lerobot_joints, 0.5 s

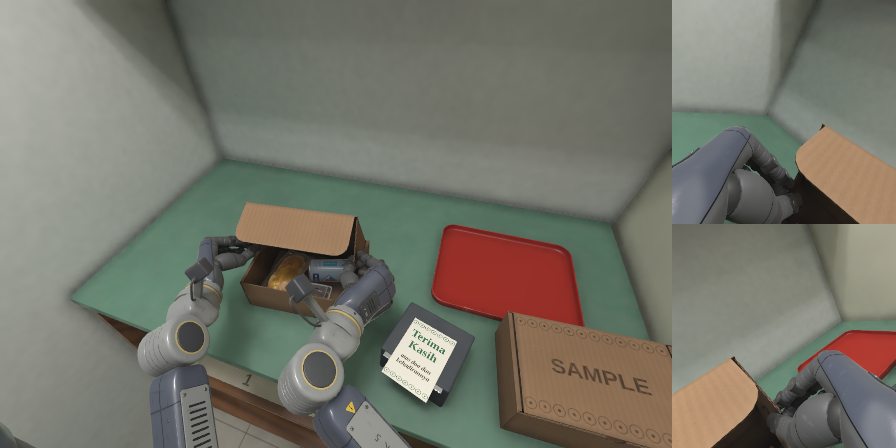R joints -25 27 -41 90 -55 -79 133, 522 110 967, 77 49 -40, 60 -78 19, 0, tips 18 37 124, 21 52 126, 5 48 124, -12 45 121, -27 49 109. L joints 89 -20 -56 124 17 -39 34, 492 324 966, 88 -27 -40, -37 -91 -19, 2, tips 17 -33 125, 17 -53 126, 5 -48 123, -13 -47 122, -27 -49 110. Torso joints 547. Base. Camera 180 -17 1411, 65 31 -69, 38 -92 -6
{"right_j1.pos": -25.0, "right_j2.pos": 27.3, "right_j3.pos": -40.9, "right_j4.pos": 90.0, "right_j5.pos": -54.5, "right_j6.pos": -79.0, "right_j7.pos": 132.8, "right_grip.pos": 0, "right_thumb_x.pos": 17.9, "right_thumb_y.pos": 37.3, "right_thumb_z.pos": 124.4, "right_index_x.pos": 21.0, "right_index_y.pos": 52.5, "right_index_z.pos": 126.3, "right_middle_x.pos": 4.6, "right_middle_y.pos": 48.0, "right_middle_z.pos": 124.0, "right_ring_x.pos": -12.3, "right_ring_y.pos": 45.2, "right_ring_z.pos": 120.6, "right_little_x.pos": -27.0, "right_little_y.pos": 49.3, "right_little_z.pos": 109.4, "left_j1.pos": 88.7, "left_j2.pos": -20.3, "left_j3.pos": -55.8, "left_j4.pos": 123.7, "left_j5.pos": 16.8, "left_j6.pos": -38.8, "left_j7.pos": 33.6, "left_grip.pos": 2, "left_thumb_x.pos": 17.4, "left_thumb_y.pos": -33.3, "left_thumb_z.pos": 125.1, "left_index_x.pos": 16.6, "left_index_y.pos": -53.1, "left_index_z.pos": 126.0, "left_middle_x.pos": 4.5, "left_middle_y.pos": -47.7, "left_middle_z.pos": 123.4, "left_ring_x.pos": -12.6, "left_ring_y.pos": -47.0, "left_ring_z.pos": 121.7, "left_little_x.pos": -26.9, "left_little_y.pos": -49.0, "left_little_z.pos": 109.5, "t1.pos": 546.6, "forward.pos": 0.0, "left.pos": 0.0, "turn_left.pos": 0.0}

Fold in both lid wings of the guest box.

{"right_j1.pos": -25.0, "right_j2.pos": 27.3, "right_j3.pos": -41.0, "right_j4.pos": 89.9, "right_j5.pos": -54.1, "right_j6.pos": -78.6, "right_j7.pos": 132.5, "right_grip.pos": 0, "right_thumb_x.pos": 12.4, "right_thumb_y.pos": 45.0, "right_thumb_z.pos": 121.7, "right_index_x.pos": 20.4, "right_index_y.pos": 43.9, "right_index_z.pos": 123.1, "right_middle_x.pos": 4.6, "right_middle_y.pos": 49.3, "right_middle_z.pos": 124.3, "right_ring_x.pos": -12.3, "right_ring_y.pos": 45.4, "right_ring_z.pos": 120.6, "right_little_x.pos": -27.1, "right_little_y.pos": 49.2, "right_little_z.pos": 109.4, "left_j1.pos": 86.8, "left_j2.pos": -14.4, "left_j3.pos": -47.7, "left_j4.pos": 129.0, "left_j5.pos": 25.7, "left_j6.pos": -50.4, "left_j7.pos": 29.7, "left_grip.pos": 48, "left_thumb_x.pos": 15.1, "left_thumb_y.pos": -11.0, "left_thumb_z.pos": 124.1, "left_index_x.pos": 17.2, "left_index_y.pos": -78.5, "left_index_z.pos": 124.9, "left_middle_x.pos": 4.3, "left_middle_y.pos": -74.6, "left_middle_z.pos": 125.2, "left_ring_x.pos": -13.2, "left_ring_y.pos": -79.7, "left_ring_z.pos": 122.1, "left_little_x.pos": -27.4, "left_little_y.pos": -78.9, "left_little_z.pos": 109.5, "t1.pos": 546.6, "forward.pos": 0.0, "left.pos": 0.0, "turn_left.pos": 0.0}
